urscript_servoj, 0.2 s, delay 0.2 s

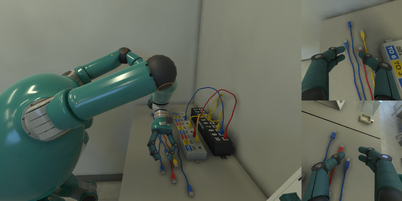R joints 140 48 -119 107 110 -102 -110, 426 -245 77, -22 -71 -66, -96 4 28, 32, tips 0 -25 146, 12 24 147, -12 24 147. L joints 142 43 -119 95 -89 93 41, 562 205 85, 18 66 -73, 87 -45 -19, 33, tips 0 26 146, 12 -24 146, -12 -24 146. Torso joints 354. Base. Camera 226 -723 479, 29 90 -33, 95 -31 -1
servoj([2.4435, 0.8397, -2.0826, 1.8623, 1.9123, -1.7844, -1.9255]) # right
rq_move(189) # right
set_thumb([0.000, -0.025, 0.146]) # right
set_index([0.012, 0.024, 0.147]) # right
set_middle([-0.012, 0.024, 0.147]) # right
servoj([2.4736, 0.7422, -2.0802, 1.6506, -1.5471, 1.6173, 0.7183]) # left
rq_move(189) # left
set_thumb([0.000, 0.026, 0.146]) # left
set_index([0.012, -0.024, 0.146]) # left
set_middle([-0.012, -0.024, 0.146]) # left
set_torso([0.354])
set_base([0.000, 0.000, 0.0000])

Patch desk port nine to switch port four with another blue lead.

servoj([2.4082, 0.7829, -2.1034, 1.8380, 1.9014, -1.8005, -1.9657]) # right
servoj([2.4471, 0.6786, -2.1584, 1.7001, -1.6147, 1.6363, 0.6677]) # left
rq_move(188) # left
set_torso([0.355])
